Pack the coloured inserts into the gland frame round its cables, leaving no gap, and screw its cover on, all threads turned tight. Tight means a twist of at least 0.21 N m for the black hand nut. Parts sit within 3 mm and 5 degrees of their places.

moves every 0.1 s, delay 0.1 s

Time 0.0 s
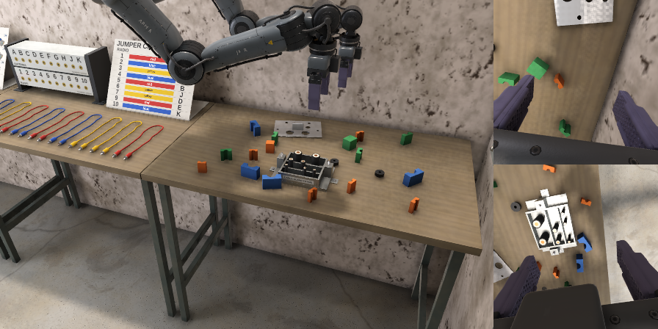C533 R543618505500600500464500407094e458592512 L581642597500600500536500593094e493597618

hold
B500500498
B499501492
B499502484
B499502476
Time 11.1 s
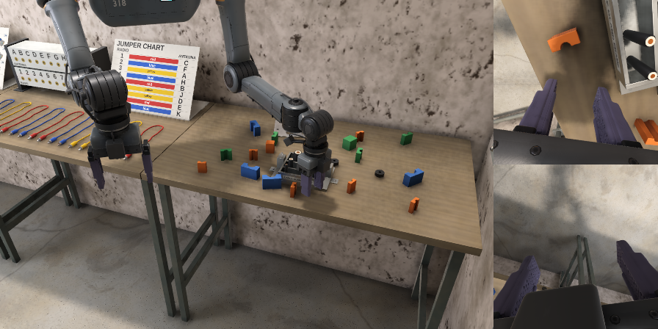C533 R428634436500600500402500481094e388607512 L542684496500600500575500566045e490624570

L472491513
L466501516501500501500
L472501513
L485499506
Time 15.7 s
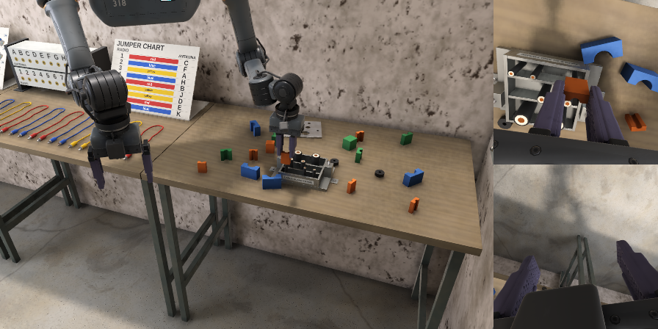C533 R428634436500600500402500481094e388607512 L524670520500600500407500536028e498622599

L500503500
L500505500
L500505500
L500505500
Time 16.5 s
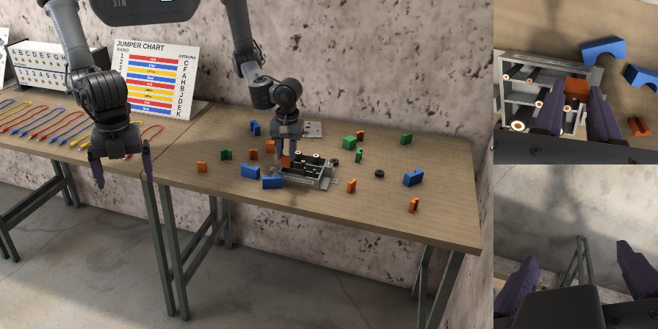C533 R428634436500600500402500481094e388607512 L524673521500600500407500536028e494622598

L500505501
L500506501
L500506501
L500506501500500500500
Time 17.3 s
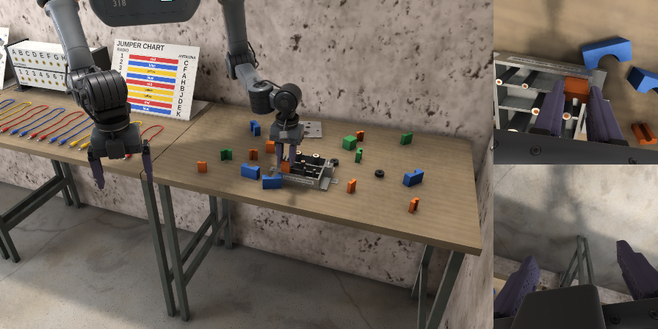C533 R428633436500600500402500481094e388607512 L524678521500600500407500536028e489623597

L500506500
L500505500
L500505500
L500506500
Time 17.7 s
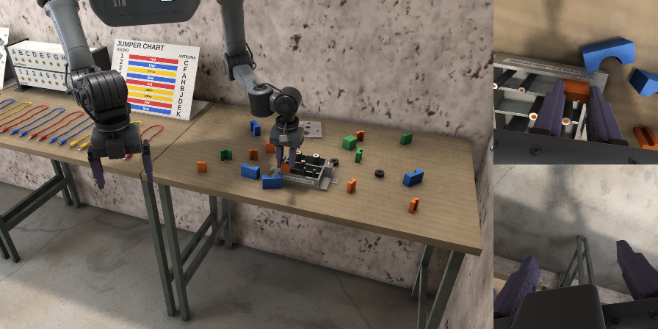C533 R428634436500600500402500481094e388607512 L524681521500600500407500536028e486624595

L499506499
L499505499
L500505500
L500506500
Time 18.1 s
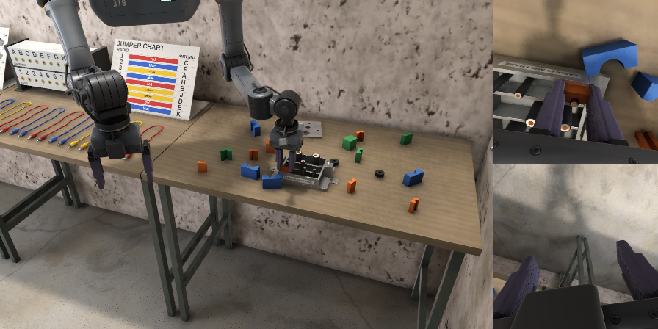C533 R428634436500600500402500481094e388607512 L524683521500600500407500536028e484624594

L499505499
hold
L499501499
hold
hold
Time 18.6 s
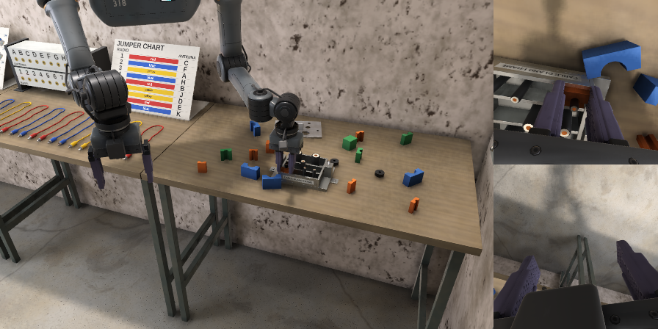C533 R428634436500600500402500481094e388607512 L524685521500600500407500536028e482624592

L499500499500500500510
L499500499500500500504
L499498499
L500488499
L500478499
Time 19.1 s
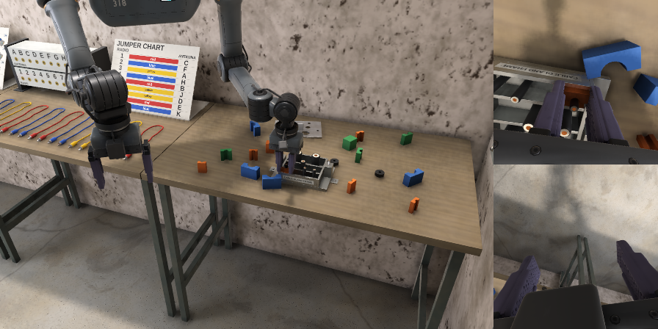C533 R428634436500600500402500481094e388607512 L524685521501600501407500536028e482624593

L501484501
L499495501
hold
hold
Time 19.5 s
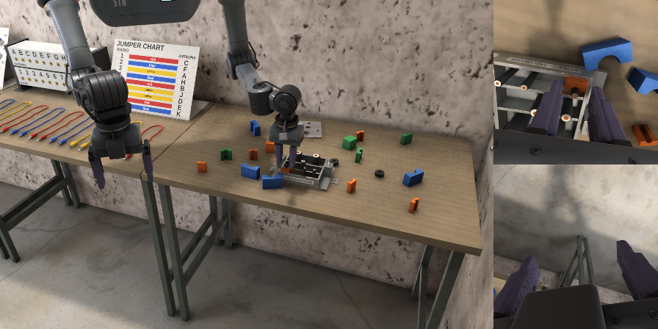C533 R428634436500600500402500481094e388607512 L524678521500600500407500536032e489623596

hold
hold
L484498503500498500513
L466496506500496500500
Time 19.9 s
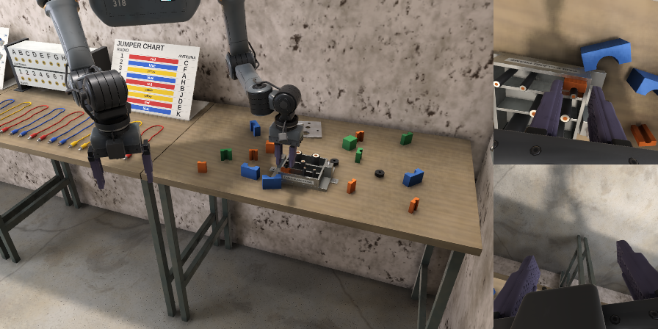C533 R428634436500600500402500481094e388607512 L524678521500600500407500536032e489623596

L452498510500495500500
L444500510500494500500
L441500510500493501500
L441500510500493501500
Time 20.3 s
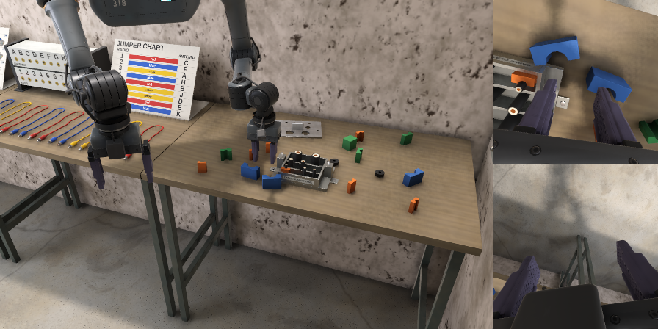C533 R428634436500600500402500481094e388607512 L504677525501600500404501529045e493620606

L441500510500494500500
L440500510500494500500
L441499509499493501500
L442499509500493501500
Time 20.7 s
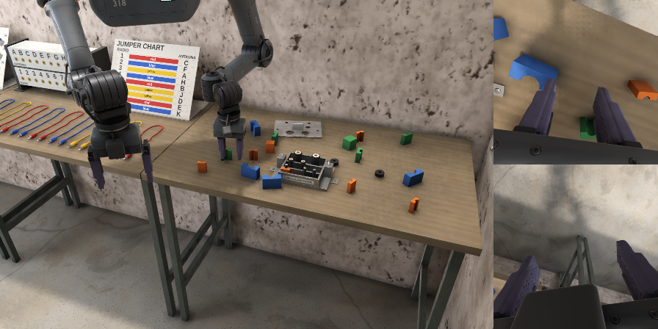C533 R428634436500600500402500481094e388607512 L478678531501600500402501519045e506617607

L452499508500495501500
L466500505500496501500
L480500502
L493499500
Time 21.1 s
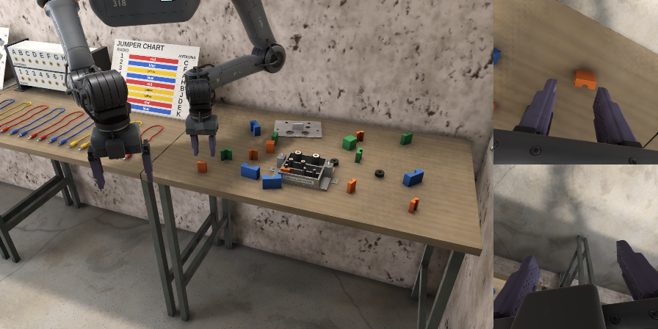C533 R428634436500600500402500481094e388607512 L457678536500600500401500511045e513618596

L500499500500500500500
hold
L500500499
hold
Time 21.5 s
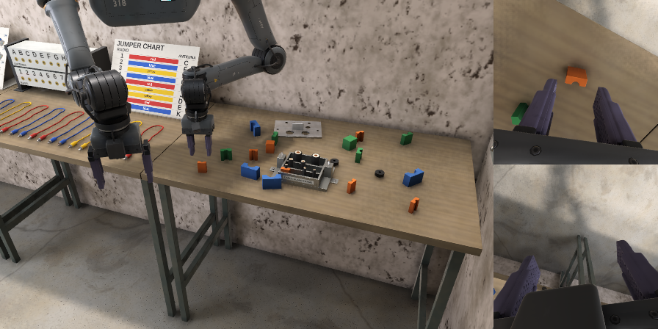C533 R428634436500600500402500481094e388607512 L456677537500600500401500510045e513618594

hold
L500512499500501500500
L499524500500502500500
L498524502500502500500
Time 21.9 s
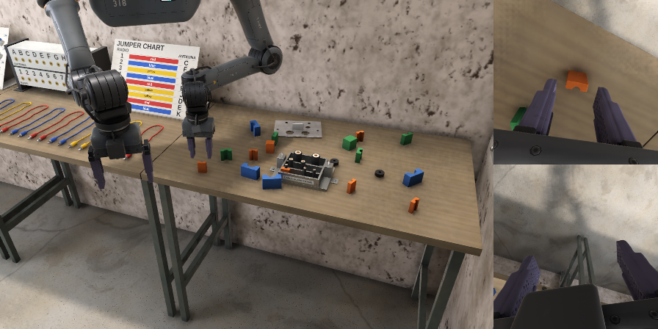C533 R428633436500600500402500481094e388607512 L456681536500600500401500511045e510619597

L500519501
L501510500
hold
hold
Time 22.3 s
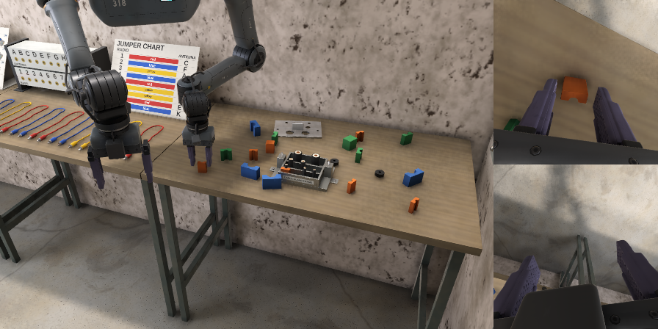C533 R428634436500600500402500481094e388607512 L455688537500600500401500513045e497620606

L501500500
hold
L500500500500500500460
L500500500500500500460
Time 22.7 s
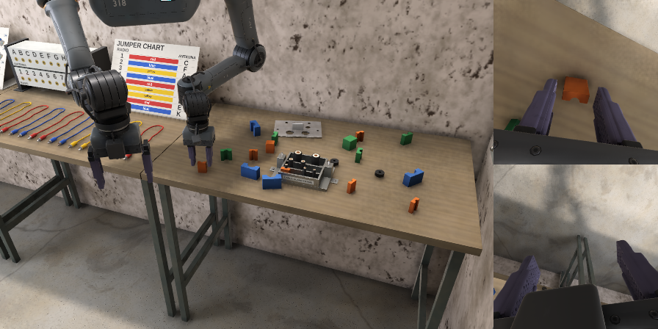C533 R428634436500600500402500481094e388607512 L456688537500600500401500513045e497620607

L500500500500500500460
L500500500500500500460
hold
hold
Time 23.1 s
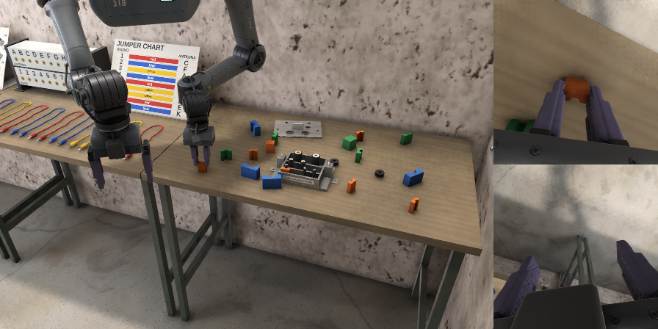C533 R428634436500600500402500481094e388607512 L456688537500600500401500513028e497620607

L502490499
L506474498
L519465496500501500500
L534466494501502500500
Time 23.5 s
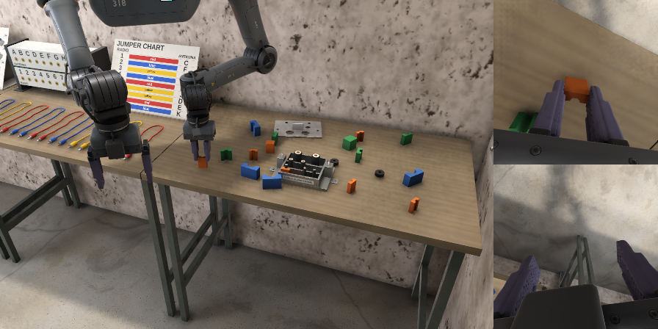C533 R428634436500600500402500481094e388607512 L458680536500600499401501513028e506619600

L543473492501503501500
L548482490500504500500
L551491489500505499500
L556497487500506499500e481503517
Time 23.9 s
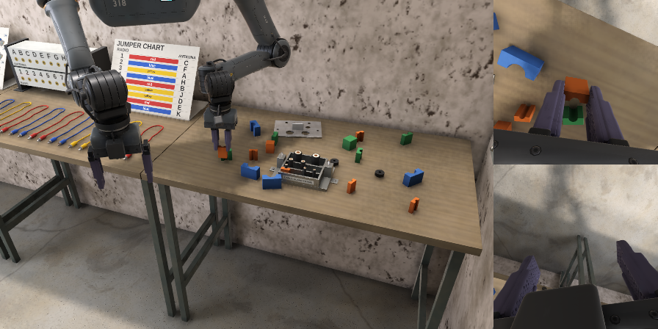C533 R428634436500600500402500481094e388607512 L477670531500600500402500518028e518615600

L558500487500505500500e466507517
L560501489500505499500e470508505
L561501488500505499500
L560501487500505499500
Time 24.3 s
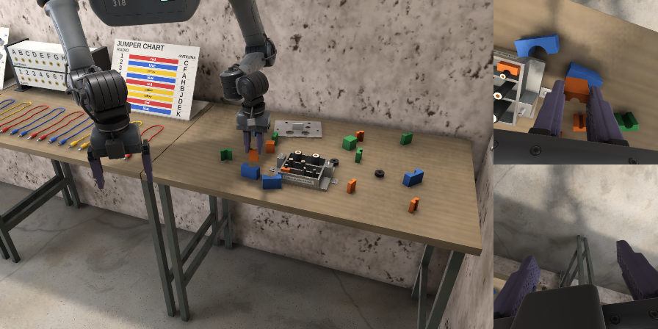C533 R428634436500600500402500481094e388607512 L502669524499600500403499526028e507617606

L559500487500505499500
L560500487500505499500
L554501488500505500500
L542503491500504500500
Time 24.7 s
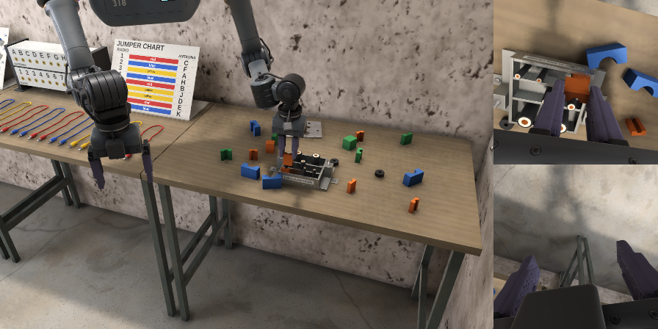C533 R428634436500600500402500481094e388607512 L528669517499600500406500533028e502621596

L526504494500502499500
L510502497
hold
L500500500
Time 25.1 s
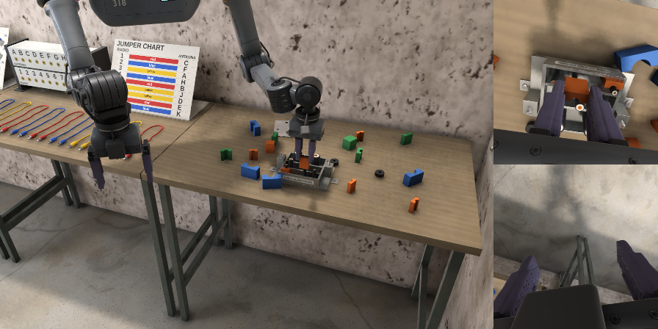C533 R428634436500600500402500481094e388607512 L538670514500600500407500536028e501622588

hold
L500501500
L500504500
L500505500
L500505501
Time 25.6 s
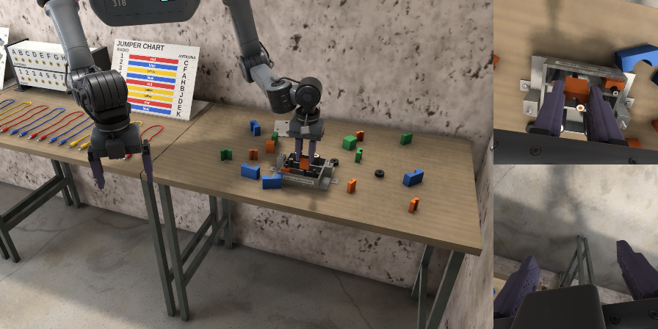C533 R428634436500600500402500481094e388607512 L538671515500600500407500536028e501623588

L501505502
L501505503
L500505502
L500505501
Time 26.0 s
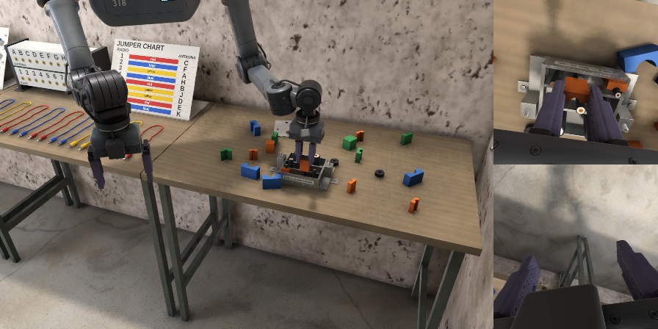C533 R428634436500600500402500481094e388607512 L538673515500600500407500536028e498623587

L500505501
L500506501
L500506501
L500506500
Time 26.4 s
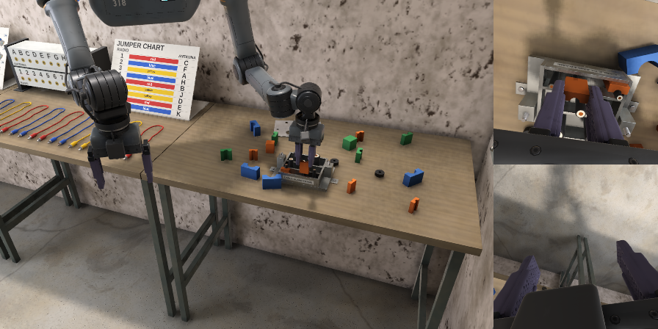C533 R428633436500600500402500481094e388607512 L538676515500600499407500536028e496624586

L500506500
L500505500
L500505500
L501506500
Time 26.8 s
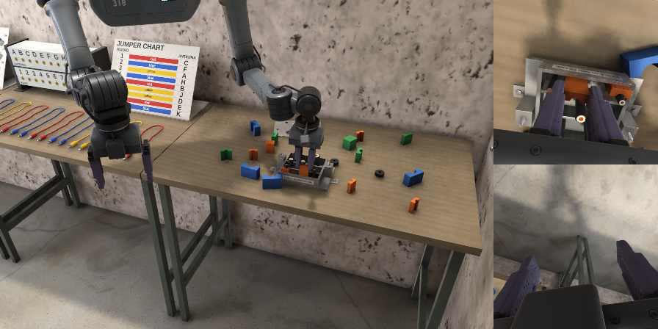C533 R428634436500600500402500481094e388607512 L538678515500600500407500536028e494624585

L500506500
L500505500
L500505499
L500505499
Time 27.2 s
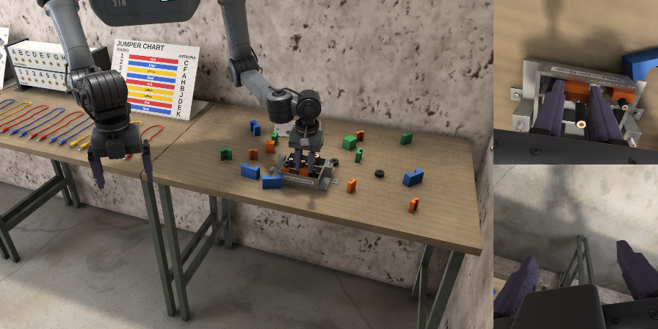C533 R428634436500600500402500481094e388607512 L538681515500600500407500536028e491624583

L500505499
L500506499
L500506499
L500504499
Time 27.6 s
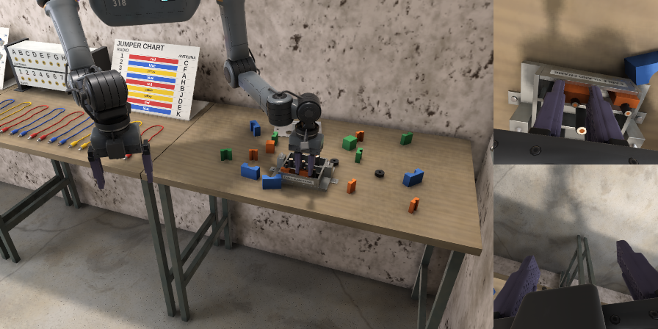C533 R428634436500600500402500481094e388607512 L538683515500600500407500536028e489625581

L500502499
L500501499
hold
hold
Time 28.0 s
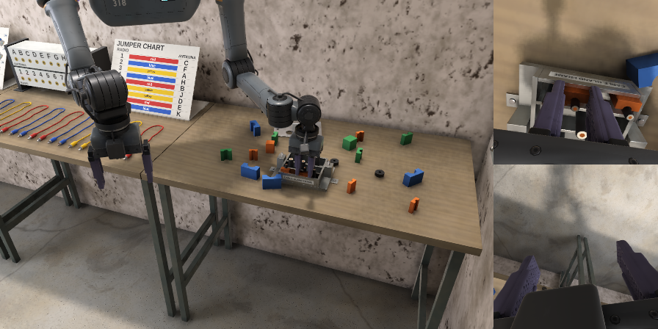C533 R428634436500600500402500481094e388607512 L538685515500600500407500536028e487625580

L500500499500500500510
L500500499500500500504
L500497499
L501487499
L501479499
